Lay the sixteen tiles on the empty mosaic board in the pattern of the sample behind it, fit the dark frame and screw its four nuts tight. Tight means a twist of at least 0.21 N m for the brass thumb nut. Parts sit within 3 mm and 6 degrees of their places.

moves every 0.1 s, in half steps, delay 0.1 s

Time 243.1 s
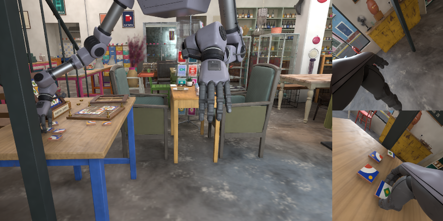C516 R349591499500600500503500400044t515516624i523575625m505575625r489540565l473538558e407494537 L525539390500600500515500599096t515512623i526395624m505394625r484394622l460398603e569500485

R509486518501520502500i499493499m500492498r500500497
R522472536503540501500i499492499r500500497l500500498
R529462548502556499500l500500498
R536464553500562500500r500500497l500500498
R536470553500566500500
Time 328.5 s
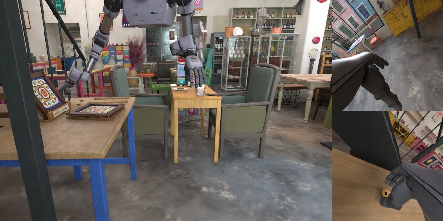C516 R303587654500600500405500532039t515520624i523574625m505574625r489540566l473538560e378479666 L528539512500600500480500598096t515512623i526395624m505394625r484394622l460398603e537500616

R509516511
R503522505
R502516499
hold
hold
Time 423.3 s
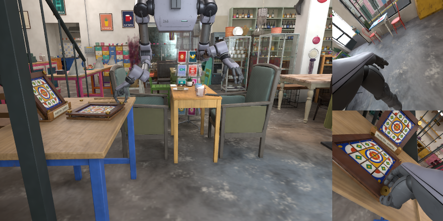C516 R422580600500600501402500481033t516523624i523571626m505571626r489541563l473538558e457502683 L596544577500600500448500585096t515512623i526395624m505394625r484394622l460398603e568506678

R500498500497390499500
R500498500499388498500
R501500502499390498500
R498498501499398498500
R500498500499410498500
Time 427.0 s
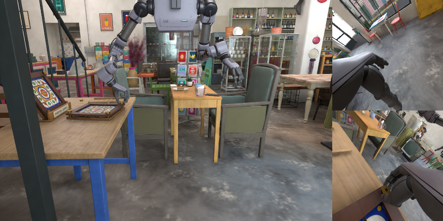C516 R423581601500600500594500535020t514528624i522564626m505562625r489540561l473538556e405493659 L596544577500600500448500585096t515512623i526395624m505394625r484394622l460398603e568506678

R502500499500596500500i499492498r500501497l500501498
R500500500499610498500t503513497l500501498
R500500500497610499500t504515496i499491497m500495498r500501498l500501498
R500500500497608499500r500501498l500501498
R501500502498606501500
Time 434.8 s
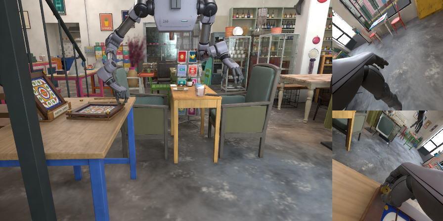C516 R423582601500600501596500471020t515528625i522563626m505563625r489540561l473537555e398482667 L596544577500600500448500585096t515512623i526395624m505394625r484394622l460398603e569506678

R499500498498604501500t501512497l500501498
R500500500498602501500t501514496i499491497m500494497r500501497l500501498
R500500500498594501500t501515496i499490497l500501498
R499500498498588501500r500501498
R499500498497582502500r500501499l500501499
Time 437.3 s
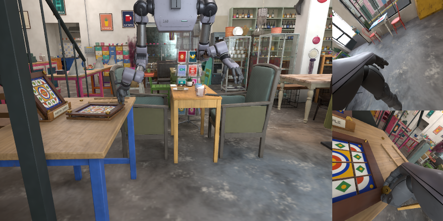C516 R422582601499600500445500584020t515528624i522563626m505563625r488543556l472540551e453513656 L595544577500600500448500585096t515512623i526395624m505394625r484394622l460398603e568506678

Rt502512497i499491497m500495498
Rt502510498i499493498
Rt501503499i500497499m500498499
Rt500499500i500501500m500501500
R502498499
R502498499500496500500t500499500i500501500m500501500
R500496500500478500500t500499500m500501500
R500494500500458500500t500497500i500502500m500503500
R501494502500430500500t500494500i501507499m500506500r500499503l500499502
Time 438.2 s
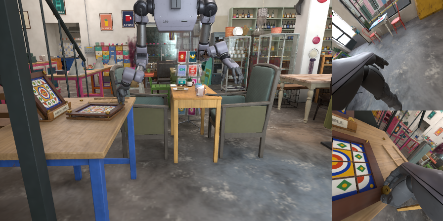C516 R422581601500600500437500578024t514526624i522565626m505566625r488543556l472540551e455513659 L596544577500600500448500585096t515512623i526395624m505394625r484394622l460398603e568506678

R500496500500406500500t500496500m500505500r500497506l500499504
R501498502500392500500i500504499r500497506l500499505
R500498500498388501500t501501500r500498506l500499505
R500498500497388499500r500500505l500499504
R500500500497392499500r500500504l500499504
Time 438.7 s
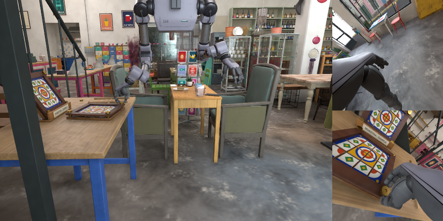C516 R422580600500600501400500503034t515522624i523571625m505571625r489540563l473539556e459505678 L596544577500600500448500585096t515512623i526395624m505394625r484394622l460398603e568506678

R500500500497390499500
R501502502497390499500
R501502502499396498500
R501504502499404498500
R500504500497432499500
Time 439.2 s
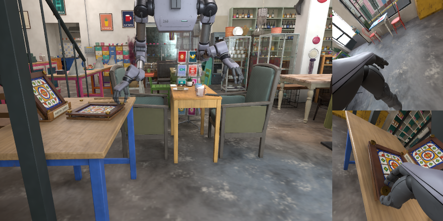C516 R423581601500600501438501421033t515523624i523571625m505571625r489540566l473538559e442493691 L596544577500600500448500585096t515512623i526395624m505394625r484394622l460398603e569506678

R498504501497462499500
R500504500499486498500
hold
R500500500
hold
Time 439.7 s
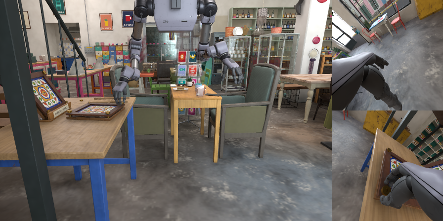C516 R423582601500600500460500409033t515523624i523571625m505571625r489540566l473538559e437491692 L596544577500600500448500585096t515512623i526395624m505394625r484394622l460398603e568506678

Rt500502500i500499500m500498500
Rt500505500i500496500m500495500
Rm500495500
Rt500505500i500496500m500495500
Rt500502500i500496500m500495500
Rt500499500i500496500m500495500
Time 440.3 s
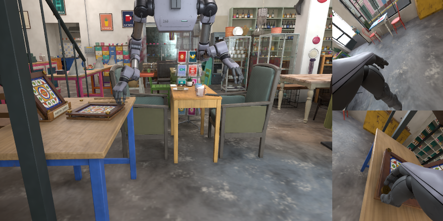C516 R423582601500600500459500409024t515527625i522566625m505565626r489540566l473538559e437491692 L596544577500600500448500585096t515512623i526395624m505394625r484394622l460398603e568506678

Ri500495500m500499500
Rt500502499i500499500m500498499
Rt501515496i500496498m500494497r500500499l500500499
Rt502525492i499491497m500488495r500500497l500500497
Ri499490497
Rt502521493r500500497
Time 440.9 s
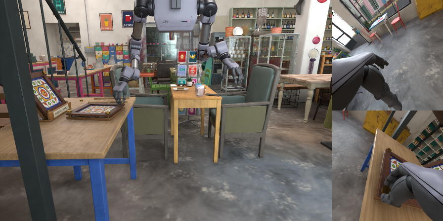C516 R423582601500600500459500409020t515529624i522564625m505563625r489540564l473538558e437491692 L596544577500600500448500585096t515512623i526395624m505394625r484394622l460398603e568506678

R502500499r500500497l500500498
Rl500500498
Rr500500497l500500498
Rr500501497l500500498
hold
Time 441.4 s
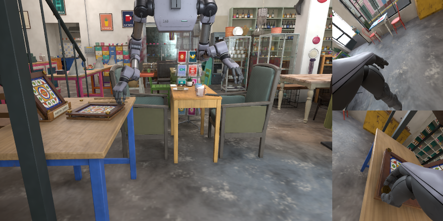C516 R423582601500600500459500409019t515529624i522564625m505563625r489540560l473538555e438491692 L595544577500600500448500585096t515512623i526395624m505394625r484394622l460398603e568506678

Rr500501497l500501498
hold
hold
Rr500501499l500501498
R500500500500508500500
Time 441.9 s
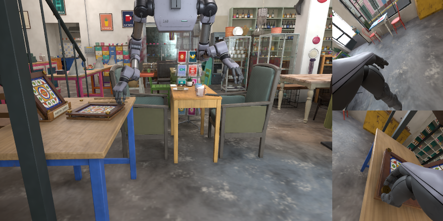C516 R423582601500600500459500409019t515529624i522564625m505563625r488542556l473539552e438491692 L595544577500600500448500585096t515512623i526395624m505394625r484394622l460398603e568506678

R500500500500516500500
R502500499500528500500
R502500499500538500500
R502500499500542500500t504521494i499490497r500501500l500501500
R500500500500544500500t505524492i499488496m500488495
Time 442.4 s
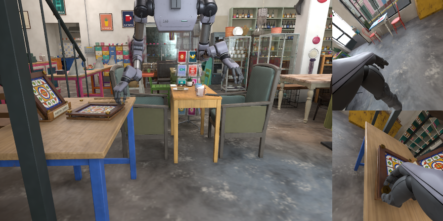C516 R423582601500600500437500422019t513529624i522564625m505563625r488543556l472540551e444494691 L596544577500600500448500585096t515512623i526395624m505394625r484394622l460398603e568506678

R500500500500544500500t506527490i499487496m500486494
R500500500500544500500t506529488i499485495m500485493
R502500499500542500500t505526490i499487495m500486494
R502500499500538500500t506529488i499485494m500485493
R502500499501526502500i499485495
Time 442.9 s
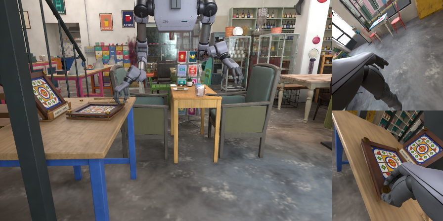C516 R423582601500600499413500450019t514530624i522564625m505563625r488543556l472540551e453498687 L595544577500600500448500585096t515512623i526395624m505394625r484394622l460398603e568506678

R502500499501514502500
R500498500502508499500
hold
R499500498500504500500
hold
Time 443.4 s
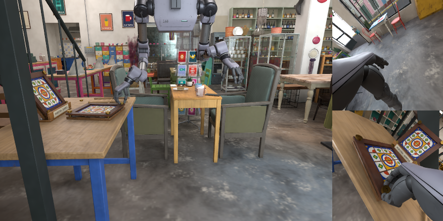C516 R423582601500600500410500457019t514530624i522564625m505563625r488543556l472540551e454500685 L596544577500600500448500585096t515512623i526395624m505394625r484394622l460398603e568506678

hold
hold
R502500499500508500500
R502500499500514500500
R502500499500524500500
R500500500500530500500
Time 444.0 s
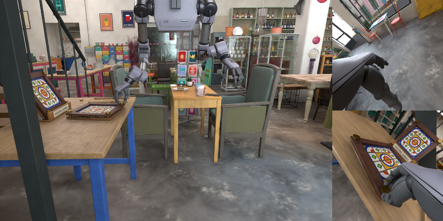C516 R423582601500600500407500463019t514530624i522564625m505563625r488543556l472540551e456501684 L596544577500600500448500585096t515512623i526395624m505394625r484394622l460398603e568506678

R499500498500532500500
R500500500500530500500t508529488
R500498500500522500500
R500500500500514500500
hold
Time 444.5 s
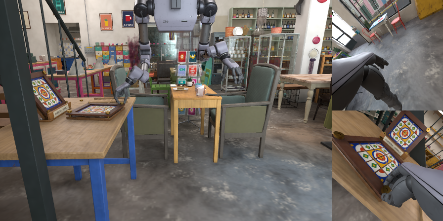C516 R423582601500600500401500486019t514530624i522564625m505563625r488543556l472540551e458504680 L596544577500600500448500585096t515512623i526395624m505394625r484394622l460398603e568506678

R500500500502506499500
hold
R502500499500504500500
hold
hold
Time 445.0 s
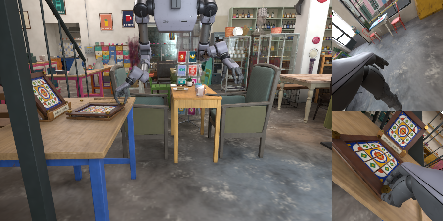C516 R423582601500600500401500489019t514530624i522564625m505563625r488543556l472540551e459504679 L595544577500600500448500585096t515512623i526395624m505394625r484394622l460398603e568506678

R500498500500508500500
R500498500500516500500
R499500498500526500500
R499500498500532500500
R501498497500526500500
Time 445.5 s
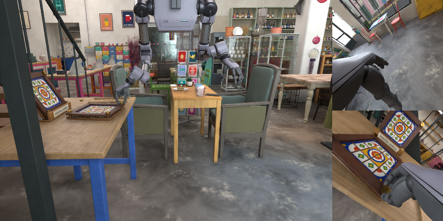C516 R422582601500600500400500502018t514530624i522564625m505563625r488543556l472540551e460506676 L596544577500600500448500585096t515512623i526395624m505394625r484394622l460398603e568506678

R499498498500514500500
R499500498500508500500
R500500500500506500500t509529488i499485494
R500498500500506500500
hold
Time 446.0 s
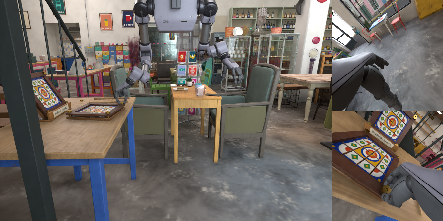C516 R422582601500600500401500512018t514530624i522564625m505563625r488543556l472540551e460507674 L596544577500600500448500585096t515512623i526395624m505394625r484394622l460398603e568506678

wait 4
R501498497
hold
Rt510529489
hold
hold
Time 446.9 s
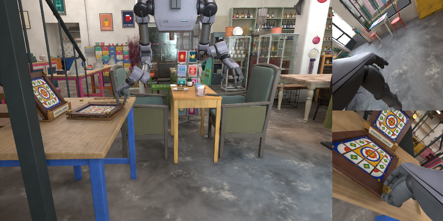C516 R423582601500600500401500513019t515530624i522564625m505563625r488543556l472540551e460507674 L596544577500600500448500585096t515512623i526395624m505394625r484394622l460398603e568506678

R501498497500508500500
R501498497500514500500
R501498497500520500500
R501498497500524500500
R501498497500520500500
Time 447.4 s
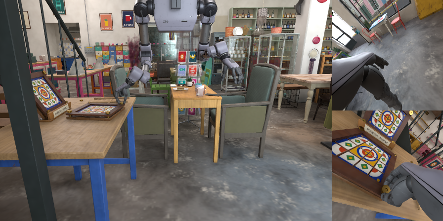C516 R423582601500600500403500524019t515530624i522564625m505563625r488543556l472540551e460508671 L596544577500600500448500585096t515512623i526395624m505394625r484394622l460398603e568506678

R501498497500512500500
R499498498500508500500
R501498497500506500500
R501498497500506500500
hold
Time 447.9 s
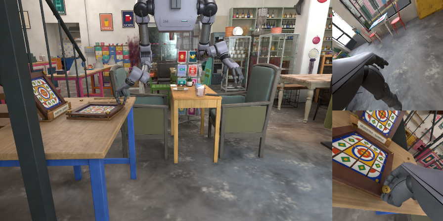C516 R423582601500600500405500530019t515530624i522564625m505563625r488543556l472540551e460509670 L596544577500600500448500585096t515512623i526395624m505394625r484394622l460398603e568506678

hold
R501498497500512500500
R501498497500520500500
R501498497500518500500
R499498498500512500500
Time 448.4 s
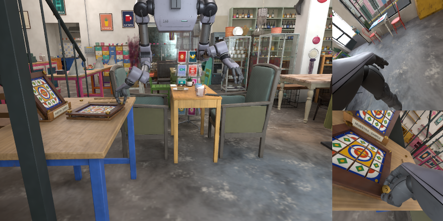C516 R422582600500600500408500538018t518531624i522564625m505563625r488543556l472540551e460510668 L595544577500600500448500585096t515512623i526395624m505394625r484394622l460398603e568506678

R500498500500510500500
R501498502500508500500t501526489i499485495
R501498502500506500500
hold
Rt500526489i499486495
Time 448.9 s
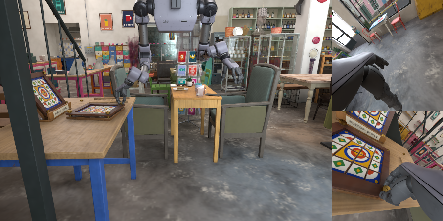C516 R422582600500600500410500543017t520532624i522563625m505564625r488543556l472540551e459510667 L595544577500600500448500585096t515512623i526395624m505394625r484394622l460398603e568506678

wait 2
Rt500514496i499493498m500492497
Rt501500500i500499500m500499500
Rt500499500i500501500m500501500
hold
Rt500500499i500501500
Rt500499500m500501500
Rt500495500i500504500m500505500
Rt497490500i501510500m500509499r500498504l500499504
